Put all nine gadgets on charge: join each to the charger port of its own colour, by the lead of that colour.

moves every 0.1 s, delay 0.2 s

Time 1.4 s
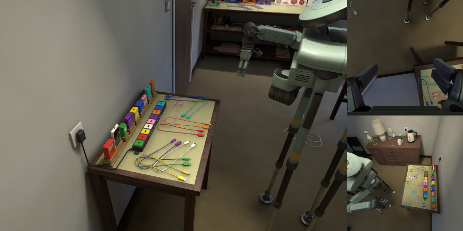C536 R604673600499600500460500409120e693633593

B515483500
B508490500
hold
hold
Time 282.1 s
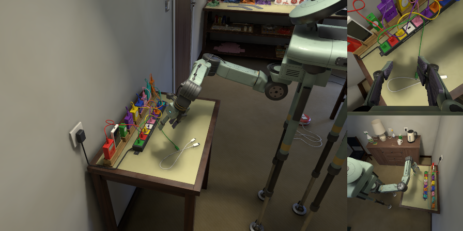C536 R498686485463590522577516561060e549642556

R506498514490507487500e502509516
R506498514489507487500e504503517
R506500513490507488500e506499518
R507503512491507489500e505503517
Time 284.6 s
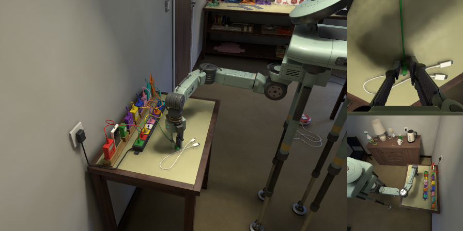C536 R508716484502600496587500549022e548661566

hold
hold
hold
hold
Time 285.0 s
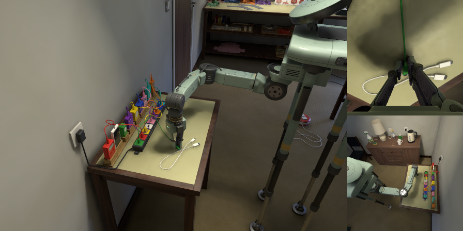C536 R508716485503600497587499549014e548661566

hold
R498490500502499502500
R497479500504498505500
R494470500507497508500
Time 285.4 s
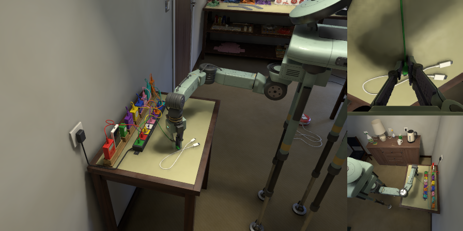C536 R508716485503600496587499549013e548661567

R490467500511496511500e500468484
R486470500513496512500e500467479
R481473500513495512500e501473479
R478475501513495512500e502476480
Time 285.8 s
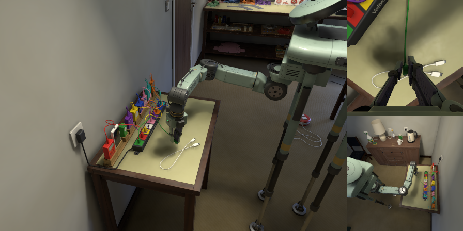C536 R505704485491599507585504553013e548651562

R478478500512495513500
R478479500512495513500
R478479500513495513500
R478479500513495513500
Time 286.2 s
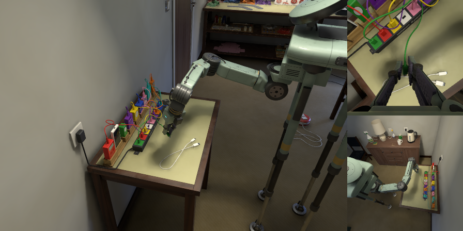C536 R496693485471593524579509560013e549640553

R478480499513495513500
R479480499513495513500
R479480500513495514500
R478480501512495513500e505488487
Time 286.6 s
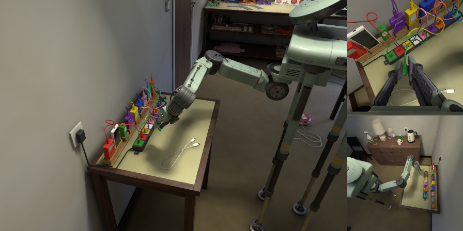C536 R486684484452579537572511568013e550635545

R477480500512495513500
R476483501512495513500
R474487503513494513500e498503493
R472492505513494513500e495511496
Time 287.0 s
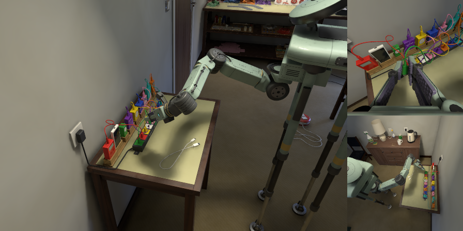C536 R476675484435560546565512575013e552630538

R471498506513495513500
R471505509513495513500
R472511511512495513500
R475517511512494512500
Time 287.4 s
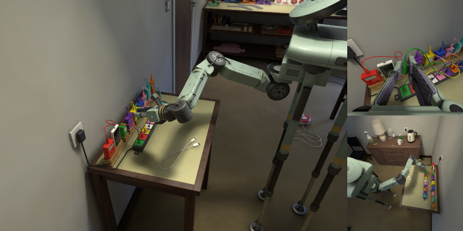C536 R464671486422536550556508582013e551633535

R477520511511495511500
R479520511508496509500e493524504
R482519510505497505500e493524505
R486516509
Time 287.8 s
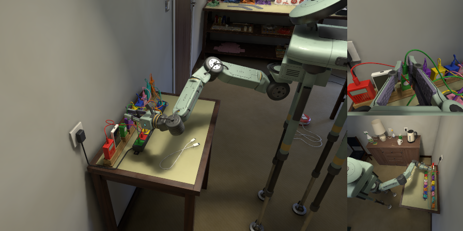C536 R453677491413511548549503587013e548640535

R489511506501500501500
R493506504
R496505502
R498503501
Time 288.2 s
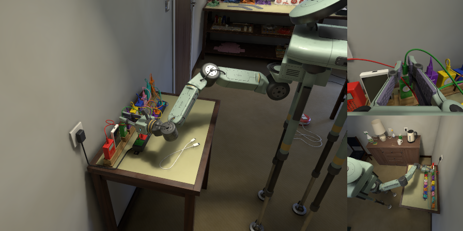C536 R446684494412505547547501588013e546648536

R499501501
hold
R500500500
hold
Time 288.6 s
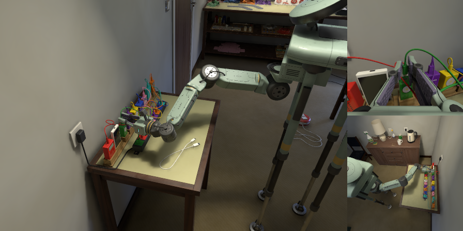C536 R445685495412505547547501588013e546649535

hold
R506502498500505499500
R510504496500509499500
R508505496501507500500
R503505499
R500504501
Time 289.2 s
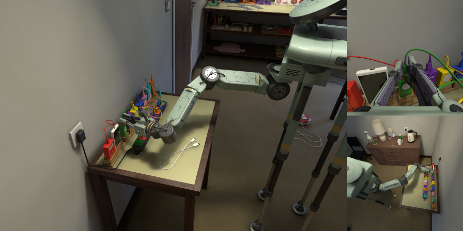C536 R447686494415505552553501585013e546651532

R499502500
R495501501
R492501502
R490501503
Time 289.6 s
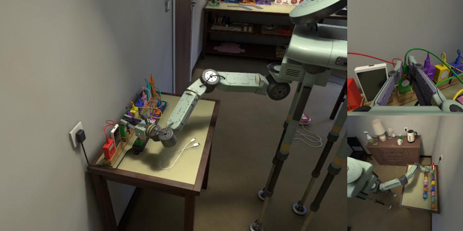C536 R447688494416504555555500584013e546653530

R491500502
R497499501
R503499499
R503499500
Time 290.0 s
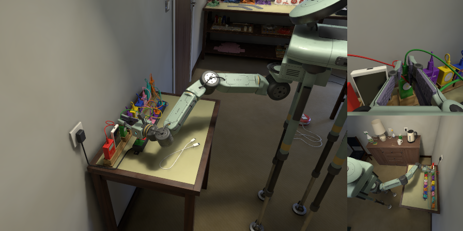C536 R443688495416504555555500584013e546655529

hold
hold
hold
R501502499
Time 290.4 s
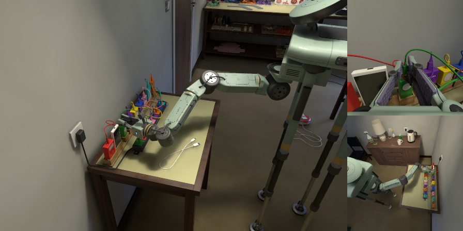C536 R444688495416505555555500584013e546654530

R501504499
R500505500
R500506500
R500509500
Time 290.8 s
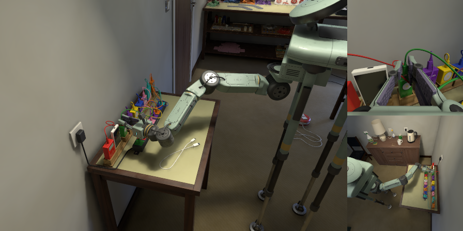C536 R444688494416504555555500584013e546654529

R500511500
R500510499
hold
hold
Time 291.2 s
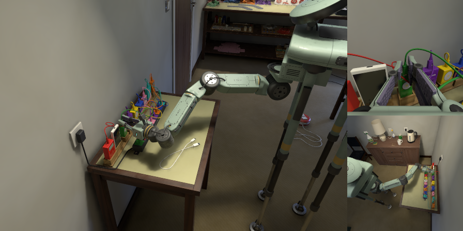C536 R444689495416503555555501584013e546656529

R500512499
R500513499
R500516499
R499515499
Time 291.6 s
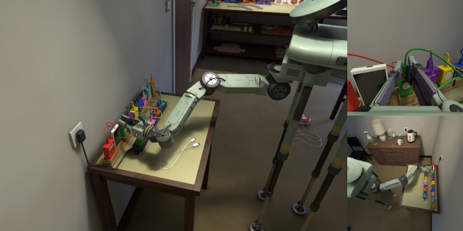C536 R445689495416502555555501584013e546656529

R500514499
hold
hold
R500510500e500498500
